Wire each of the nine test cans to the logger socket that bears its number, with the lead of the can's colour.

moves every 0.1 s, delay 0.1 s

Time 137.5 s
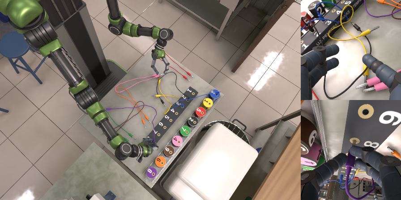C570 R504821300538581545412518543006t500486645i512506646m488512647e416765352 L520814415517553417408539505035t500527645i512474646m488474647e447795491

Rt500512495i500495496m500491496
Rm500489496
Rm500487495
Ri500498499
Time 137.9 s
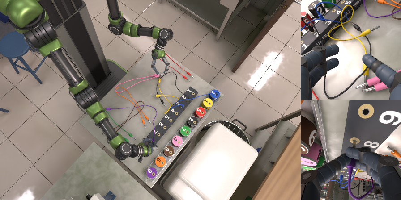C570 R504821301538581545412518543000t500491643i512501643m488513647e416765352 L520814415518553417408539505035t500527645i512474646m488474647e447795491

R499499501t500508497i500497499m500486494
R498500500
R496500499t500509496m500485494
Rt500510496i500497499
Ri500496499
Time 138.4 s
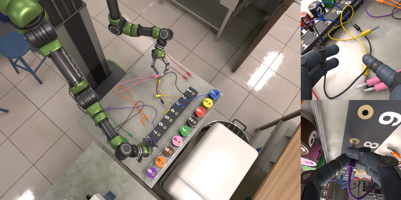C570 R504821300538581545412518543000t500491644i512501643m488512646e416765352 L520814415518553417408539505035t500527645i512474646m488474647e447795491

Ri500496498
Rt500511495m500484493
Ri500496498
Rt500512495i500496498m500483493
R499500500t500513494i500495497
